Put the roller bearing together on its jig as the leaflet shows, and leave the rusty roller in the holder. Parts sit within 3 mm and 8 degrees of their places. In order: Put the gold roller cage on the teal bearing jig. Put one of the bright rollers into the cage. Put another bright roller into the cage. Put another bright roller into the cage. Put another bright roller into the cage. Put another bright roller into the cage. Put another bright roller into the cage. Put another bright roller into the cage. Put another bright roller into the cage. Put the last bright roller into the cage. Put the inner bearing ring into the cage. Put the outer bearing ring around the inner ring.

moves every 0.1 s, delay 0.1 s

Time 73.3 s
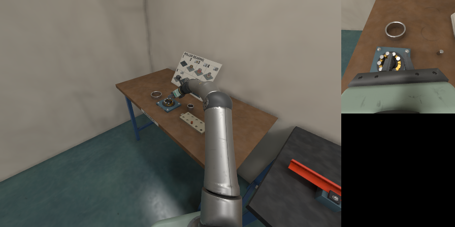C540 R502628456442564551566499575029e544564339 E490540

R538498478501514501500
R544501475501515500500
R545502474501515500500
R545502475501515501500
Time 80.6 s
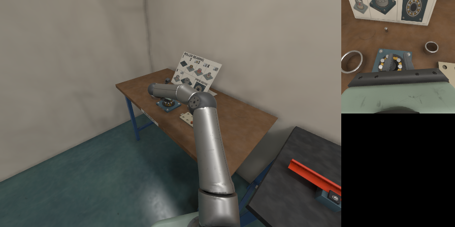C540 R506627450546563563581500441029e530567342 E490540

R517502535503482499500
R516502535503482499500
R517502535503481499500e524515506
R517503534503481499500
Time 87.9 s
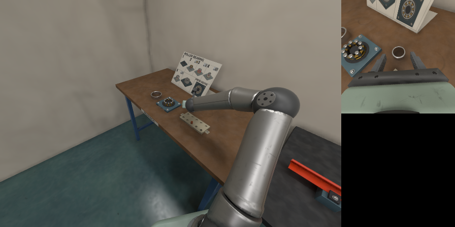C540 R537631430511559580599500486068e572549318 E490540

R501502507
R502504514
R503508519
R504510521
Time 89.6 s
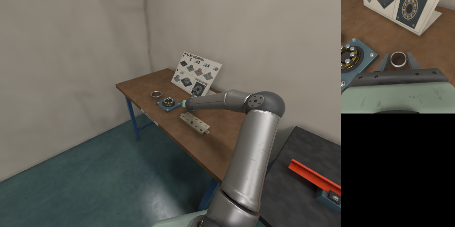C540 R538634440512559580599500486048e571556325 E490540

R495466501500498500500e492482488
R484473503500495500500e491488493
R473484507500492500500e491497501
R460492510500488500500e491504509
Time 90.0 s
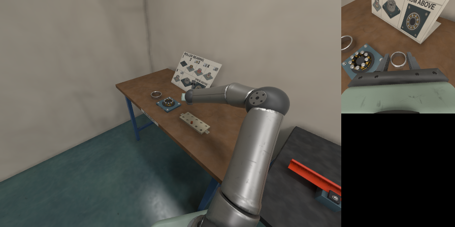C540 R531623442506559581600500493048e567551322 E490540

R452497511500485500500e491509514
R449500512500484500500e490512516
R450500512501484500500e489513517
R455500511501486500500e489513516
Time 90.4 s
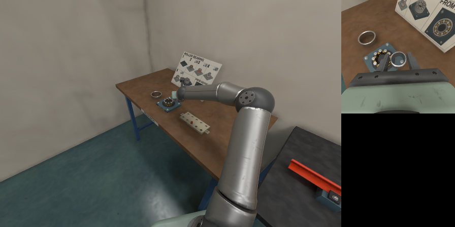C540 R512622446489559580599500514048e564554327 E490540

R461502509500488500500e490514515
R475505508500492500500
R488507506
R496506503
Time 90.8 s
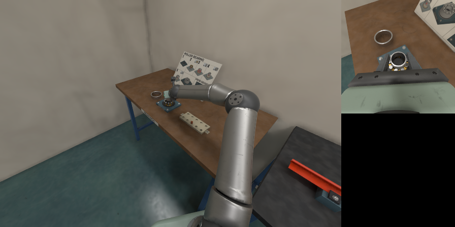C540 R497625450477559578596500528048e559561334 E490540

R499504502
R500502501
R500501500
hold
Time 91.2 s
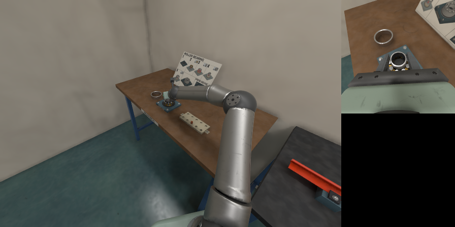C540 R497626451477559578596500528048e559562335 E490540

hold
R500503500500499501500
R500507500
R500510500500500500500
R499510500
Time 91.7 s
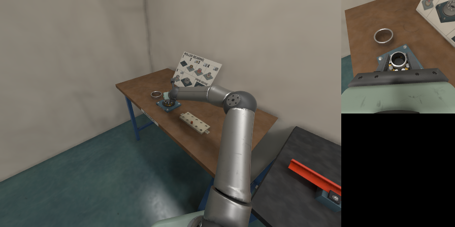C540 R497628451476559577596500529048e559563336 E490540

R500509500
R500508500500500500510
R500504500500500500508
hold
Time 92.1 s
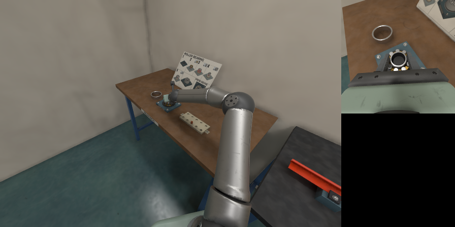C540 R497632451477559577596500529058e559564337 E490540

hold
R500499500
R500494500
R499488501500501500540
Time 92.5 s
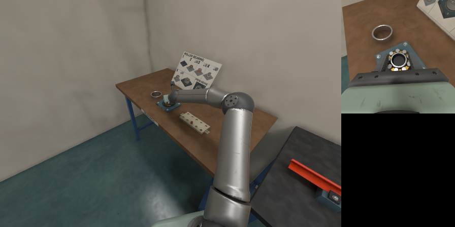C540 R497631451477559577596500529056e559563336 E490540

R493487505501502500540
R486491511502504500540
R477496519502507501518e477514515
R469499525503509501500e468521520
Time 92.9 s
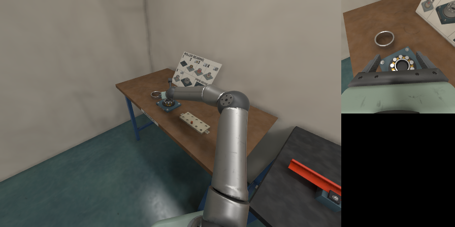C540 R491627456481557580597500523110e552565339 E490540

R465501528504510500500e459524520
R466501528505510500500e455527519
R469502526504509501500
R474504523504508501500
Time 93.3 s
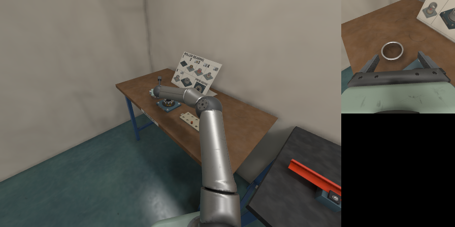C540 R476628468493552585600500508110e533577347 E490540

R484506516
R493509510501502500500
R499506506
R499503502
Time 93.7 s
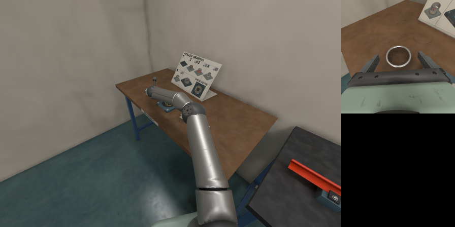C540 R472631473497551586600501504110e525585350 E490540

R500501500
hold
hold
R500504508
R500507515
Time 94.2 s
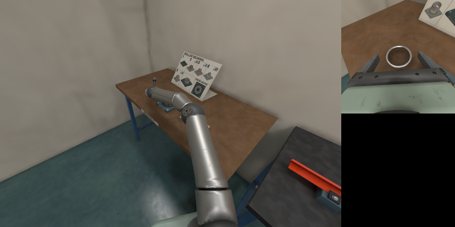C540 R472631473497550586600501504110e525585350 E490540

R500513517501500499500
R500515515
R499517509
R500514503
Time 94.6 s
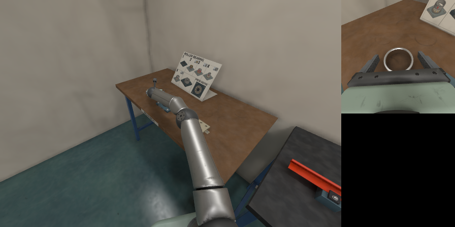C540 R472637481497550587600500504110e518597352 E490540

R501508500
hold
hold
R500499500500500500460
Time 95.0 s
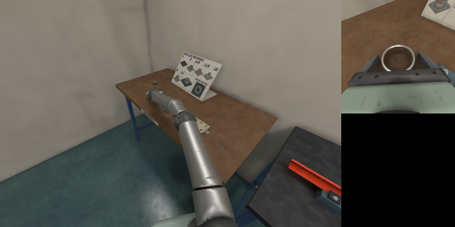C540 R472640481497550587600500504110e518597352 E490540

R500500500500500500460
R500500500500500500460
R500500500500500500490
R500499500500500500490
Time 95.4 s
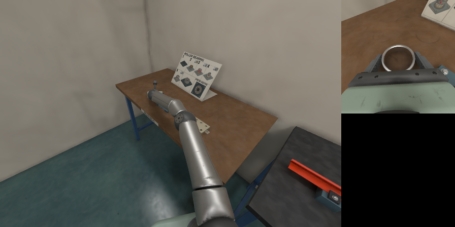C540 R471640481497550587600500504092e518597352 E490540

R500492500500500500490
R500482500
R501468499
R504462495e509480498
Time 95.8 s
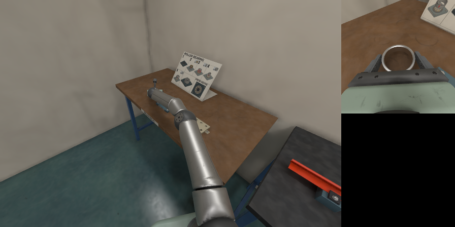C540 R472633480497550587600500504092e518594351 E490540

R511470486
R519483476
R527492468
R532498462e543457482
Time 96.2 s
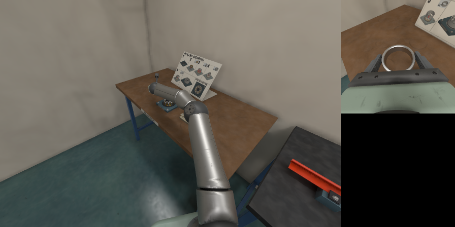C540 R478624473497549587600500504092e528582349 E490540

R533501459e541462480
R532501460e535466478
R528501465e528473479
R523503473
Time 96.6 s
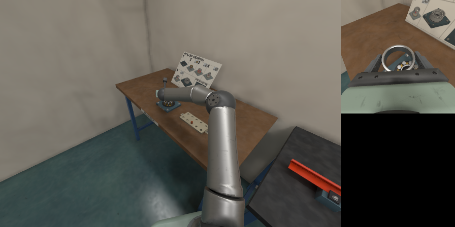C540 R493624454497549587600499504092e548562338 E490540

R513506486
R505508497
R502507502
R501503502
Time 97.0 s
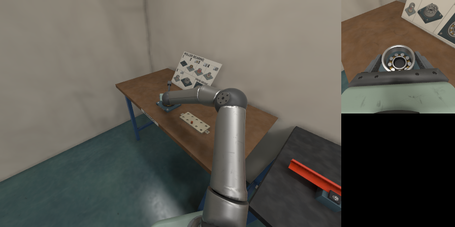C540 R497627451497550587600500504092e551560336 E490540

hold
R500501500
hold
hold
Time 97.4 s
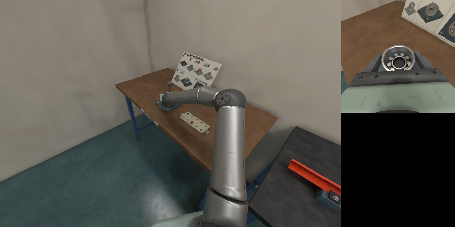C540 R497628451497550587600500504092e551561336 E490540

hold
R500503499
R500508499500500501500
R500511499
R500511500
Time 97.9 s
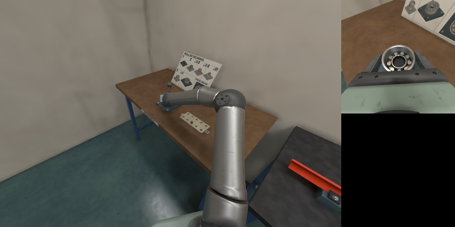C540 R497630451497550587600500504092e552562337 E490540

R500510500
R500510500500500500511
hold
R500501500
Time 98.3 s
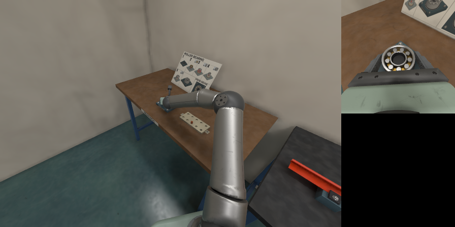C540 R497635451497550587600500504103e552564339 E490540

hold
R500500500
R500494500
R500487500e501494496
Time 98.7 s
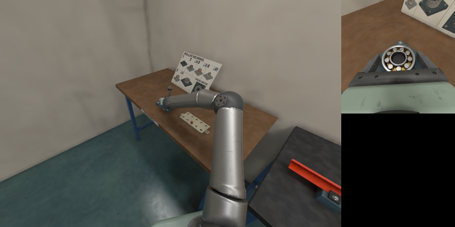C540 R497635451497550587600500504103e552564339 E490540

R500478498e500489493
R501472496500501500507e499483489
R500474486e501479485
R501479477e504477480
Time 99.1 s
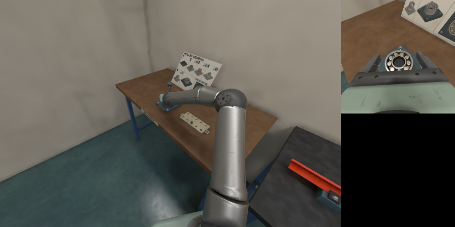C540 R497624449497550587600500503110e552557334 E490540

R501482470e505475477
R501483468e504475475
R501488475e502481480
R501493485e501489488
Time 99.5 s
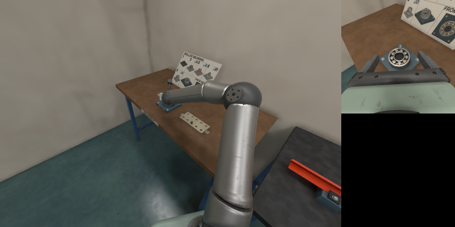C540 R498617438497550587600500503110e554549326 E490540

R500497493499500500500
hold
hold
hold
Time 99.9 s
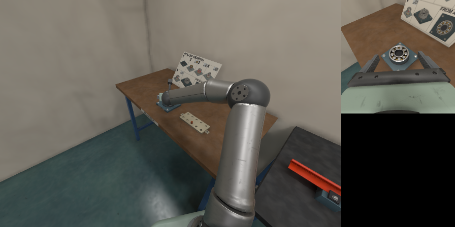C540 R498615433497550586600500503110e554545322 E490540

R500499500
hold
hold
hold
hold
